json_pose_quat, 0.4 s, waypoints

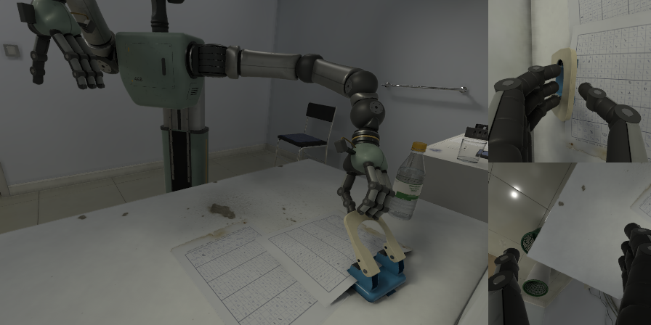R 554 80 1175, 0 0 -100, 0 100 0, 126, tips 0 -75 145, 23 74 147, 0 74 147, -23 74 147. L 477 741 942, 62 -1 -78, -61 -64 -48, 24, tips 0 21 145, 23 -20 147, 0 -21 146, -23 -20 147. Camera 997 614 1206, -91 -24 -34, -27 96 5
{"right": {"position": [0.554, 0.080, 1.175], "rotation": [0.001, -0.001, -1.000, 0.001], "gripper": 0.126, "thumb": [0.000, -0.075, 0.145], "index": [0.023, 0.074, 0.147], "middle": [0.000, 0.074, 0.147], "ring": [-0.023, 0.074, 0.147]}, "left": {"position": [0.477, 0.741, 0.942], "rotation": [0.138, -0.853, 0.403, -0.300], "gripper": 0.024, "thumb": [0.000, 0.021, 0.145], "index": [0.023, -0.020, 0.147], "middle": [0.000, -0.021, 0.146], "ring": [-0.023, -0.020, 0.147]}}

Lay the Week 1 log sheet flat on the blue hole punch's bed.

{"right": {"position": [0.554, 0.080, 1.174], "rotation": [0.001, 0.000, -1.000, 0.002]}, "left": {"position": [0.478, 0.741, 0.943], "gripper": 0.011, "thumb": [0.000, 0.012, 0.145], "index": [0.023, -0.012, 0.147], "middle": [0.000, -0.015, 0.146], "ring": [-0.023, -0.012, 0.147]}}
